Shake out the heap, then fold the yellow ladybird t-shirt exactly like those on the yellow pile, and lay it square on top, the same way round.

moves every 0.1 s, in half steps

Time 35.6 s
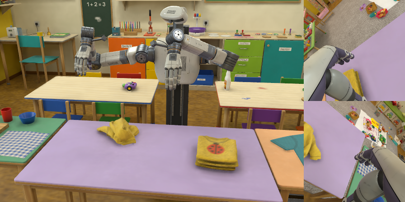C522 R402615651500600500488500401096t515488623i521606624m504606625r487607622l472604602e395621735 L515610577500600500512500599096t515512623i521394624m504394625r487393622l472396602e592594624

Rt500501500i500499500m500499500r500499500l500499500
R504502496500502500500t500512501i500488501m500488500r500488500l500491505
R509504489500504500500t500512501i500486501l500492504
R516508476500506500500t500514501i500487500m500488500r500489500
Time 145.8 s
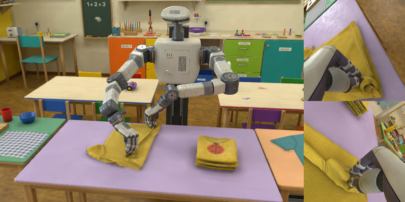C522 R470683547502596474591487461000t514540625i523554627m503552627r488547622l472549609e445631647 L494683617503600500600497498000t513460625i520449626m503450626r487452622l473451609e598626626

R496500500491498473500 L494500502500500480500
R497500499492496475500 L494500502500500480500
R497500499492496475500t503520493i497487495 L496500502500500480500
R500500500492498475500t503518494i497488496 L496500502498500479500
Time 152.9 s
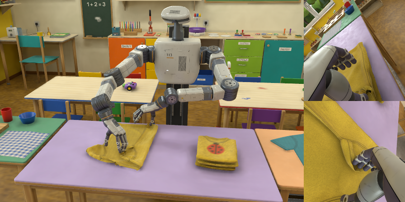C522 R449682556478597486593517468070t515504625i521589625m504590625r488590622l472590609e441624647 L481681622474597501596526495070t515496624i522411625m504411625r487410622l472410609e599636629

R459502506 L476500504
R462502507 L477500503
R467500505 L480498504
R469500504 L482500503
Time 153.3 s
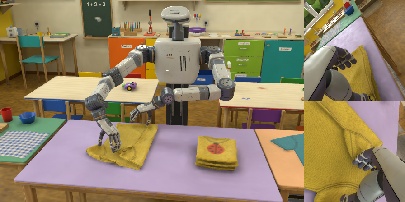C522 R442682557478597486593517468070t515504625i521589625m504590625r488590622l472590609e439624648 L477681623474597501596526495070t515496624i522411625m504411625r487410622l472410609e594635628

R474500505 L484500502
R476500504 L484500504
R477498503 L488498503
R481494501 L487496501
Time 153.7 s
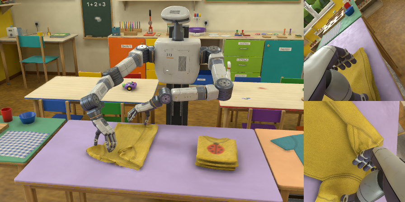C522 R437682558478597486593517468070t515504625i521589625m504590625r488590622l472590609e439623647 L474681623474597501596526495070t515496624i522411625m504411625r487410622l472410609e591636628

R483486501499502498500 L489490500501500497500
R484480502498506496500 L490484502
R482474503498508496500 L490478502500500496500
R484468502498508496500e474484511 L490474502500500494500
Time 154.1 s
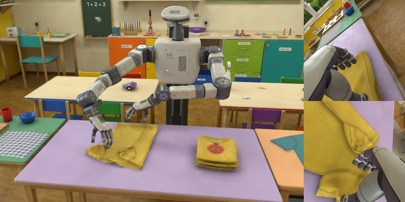C522 R433677558480597486592514465070t515504625i521589625m504590625r488590622l472590609e437622649 L472677624476597502597524495070t515496624i522411625m504411625r487410622l472410609e589634627

R487462501498510494500 L492468501500500494500
R487460501498510494500 L494466500500500494500
R492460501498510494500 L494468500500500494500
R494464500498510494500 L496472500500500494500
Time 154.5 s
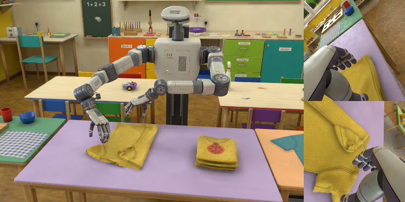C522 R431669558482597486590510458070t515504625i521589625m504590625r488590622l472590609e432619651 L471671624481598501598519495070t515496624i522411625m504411625r487410622l472410609e586629626

R496474502 L498480501
R498482501498504496500 L500486500
R500490500 L500494500
hold
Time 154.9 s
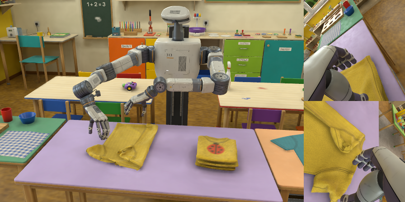C522 R431666558484598485589508456070t515504625i521589625m504590625r488590622l472590609e429618653 L471668624482598501598518495070t515496624i522411625m504411625r487410622l472410609e585626625

hold
hold
R508500499502504499500
R520500496504508500500
R534502494508512499500
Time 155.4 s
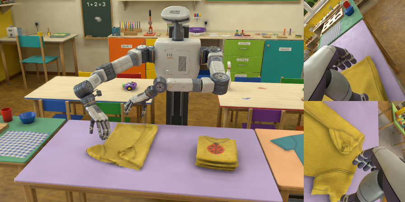C522 R433666558484598487588508453070t515504625i521589625m504590625r488590622l472590609e429618652 L471668624482598501598518495070t515496624i522411625m504411625r487410622l472410609e585626625

R543502493510516498500
R552504494510518498500
R554504495512520497500 L500500500499500498500
R550506496512520497500
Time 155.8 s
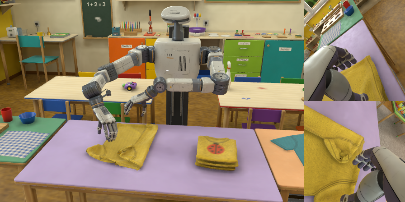C522 R441667557484599495583511445070t515504625i521589625m504590625r488590622l472590609e432618651 L471668624482598501598518495070t515496624i522411625m504411625r487410622l472410609e585626625

R549508497509520496500
R549510497509520496500
R545512499510520498500
R543512499510520498500e512498493
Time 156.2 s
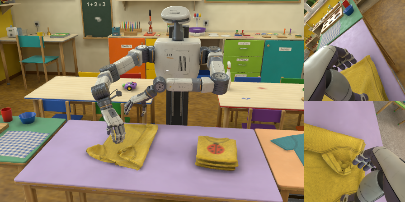C522 R452669557487599506573514433070t515504625i521589625m504590625r488590622l472590609e435619649 L471668624483599501598517495070t515496624i522411625m504411625r487410622l472410609e584626625

R541514500510518498500e511498495
R539514501507518497500e508502494 Le502494499
R538518502507518497500
R536526504508518499500
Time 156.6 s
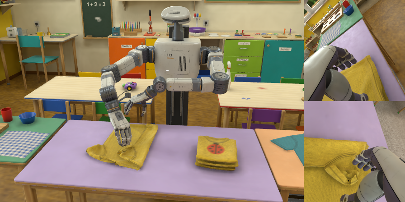C522 R460672558490599513564517425070t515504625i521589625m504590625r488590622l472590609e437619648 L471668624483599501598517495070t515496624i522411625m504411625r487410622l472410609e584625625

R535536507508518499500
R526540506506514500500
R511540506
R502530506
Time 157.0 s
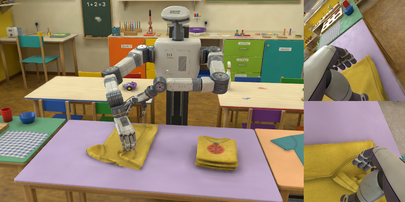C522 R466678559491598519557520420070t515504625i521589625m504590625r488590622l472590609e439623648 L471668624483599501598517495070t515496624i522411625m504411625r487410622l472410609e584625625

R498522505
hold
R498504501500502500500
R500500500
